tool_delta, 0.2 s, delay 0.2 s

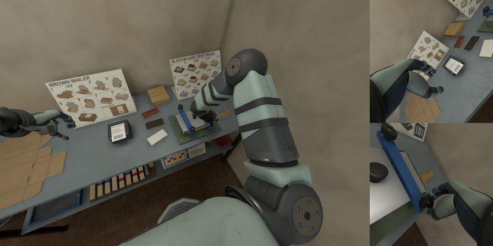R 157 591 448, 0 100 0, 76 -1 65, 24, tips 11 21 104, 20 58 106, 5 57 105, -9 36 47. L -390 345 226, 0 100 0, 23 0 -97, 36, tips 12 -15 104, 20 -63 105, 6 -63 105, -8 -34 55. Base. Head -23 53. Camera 694, 0 80 60, 100 0 0

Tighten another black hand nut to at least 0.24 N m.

R500500498500500532485t507528489i497482494m500487494r500500501 L500501500500500500499t500500500m500500500r500500500 B500500500
